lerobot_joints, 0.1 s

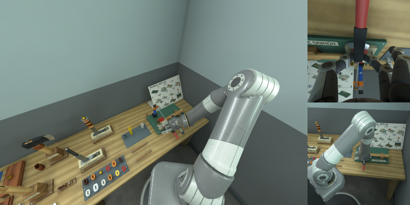R joints 29 41 27 135 -27 -15 -106, 523 78 97, 37 35 -86, -65 76 2, 21, tips 0 -25 175, 30 94 176, 0 20 178, -30 95 176. Torso joints 808. Base. Camera 20 165 917, 68 7 -73, 10 -99 0
{"j1.pos": 29.0, "j2.pos": 41.1, "j3.pos": 27.2, "j4.pos": 134.6, "j5.pos": -27.4, "j6.pos": -15.1, "j7.pos": -105.6, "grip.pos": 14, "thumb_x.pos": 0.0, "thumb_y.pos": -24.8, "thumb_z.pos": 175.4, "index_x.pos": 30.3, "index_y.pos": 94.4, "index_z.pos": 176.2, "middle_x.pos": 0.0, "middle_y.pos": 19.5, "middle_z.pos": 177.8, "ring_x.pos": -30.3, "ring_y.pos": 94.6, "ring_z.pos": 176.5, "t1.pos": 807.6, "forward.pos": 0.0, "left.pos": 0.0, "turn_left.pos": 0.0}

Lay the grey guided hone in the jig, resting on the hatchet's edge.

{"j1.pos": 28.0, "j2.pos": 42.4, "j3.pos": 25.9, "j4.pos": 134.3, "j5.pos": -26.9, "j6.pos": -16.8, "j7.pos": -105.8, "grip.pos": 4, "thumb_x.pos": 0.0, "thumb_y.pos": -14.1, "thumb_z.pos": 172.2, "index_x.pos": 30.3, "index_y.pos": 94.3, "index_z.pos": 176.2, "middle_x.pos": 0.0, "middle_y.pos": 4.0, "middle_z.pos": 171.8, "ring_x.pos": -30.3, "ring_y.pos": 95.4, "ring_z.pos": 176.4, "t1.pos": 807.6, "forward.pos": 0.0, "left.pos": 0.0, "turn_left.pos": 0.0}
